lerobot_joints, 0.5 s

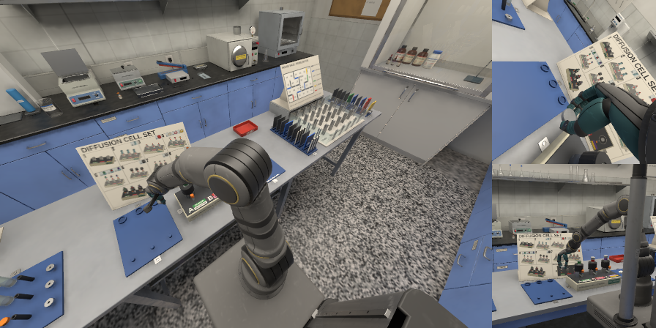R joints 0 12 22 119 -16 14 14, 474 169 131, -1 0 -100, 93 36 -1, 20, tips 12 21 105, 18 53 106, 3 53 105. Torso joints 575. Base. Camera 2 110 697, 54 -42 -73, -61 -79 0
{"j1.pos": -0.2, "j2.pos": 12.0, "j3.pos": 21.5, "j4.pos": 119.2, "j5.pos": -16.2, "j6.pos": 13.7, "j7.pos": 13.5, "grip.pos": 25, "thumb_x.pos": 12.4, "thumb_y.pos": 20.7, "thumb_z.pos": 104.6, "index_x.pos": 17.8, "index_y.pos": 53.5, "index_z.pos": 105.5, "middle_x.pos": 3.2, "middle_y.pos": 53.2, "middle_z.pos": 104.8, "t1.pos": 574.7, "forward.pos": 0.0, "left.pos": 0.0, "turn_left.pos": 0.0}

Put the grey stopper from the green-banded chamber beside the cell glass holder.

{"j1.pos": -58.5, "j2.pos": 30.9, "j3.pos": -31.9, "j4.pos": 118.5, "j5.pos": -43.3, "j6.pos": 2.2, "j7.pos": 72.3, "grip.pos": 7, "thumb_x.pos": 14.3, "thumb_y.pos": 35.6, "thumb_z.pos": 100.6, "index_x.pos": 17.1, "index_y.pos": 42.7, "index_z.pos": 101.9, "middle_x.pos": 3.5, "middle_y.pos": 50.0, "middle_z.pos": 103.8, "t1.pos": 574.7, "forward.pos": 0.2, "left.pos": -0.1, "turn_left.pos": 0.0}
